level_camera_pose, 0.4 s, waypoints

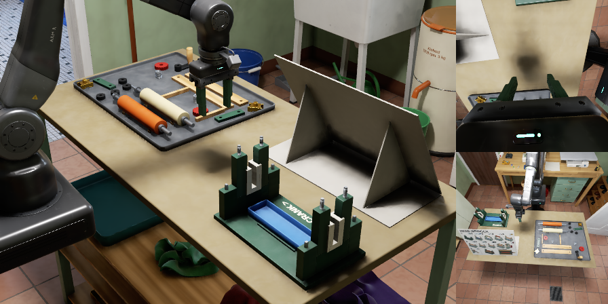R -39 720 1413, 0 100 -1, -79 0 -61, 63. Base. Camera 890, -1 51 86, 100 1 0
R490680603500600499421500439063 B500500500

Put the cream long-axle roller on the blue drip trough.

R472688636500600500421500439063
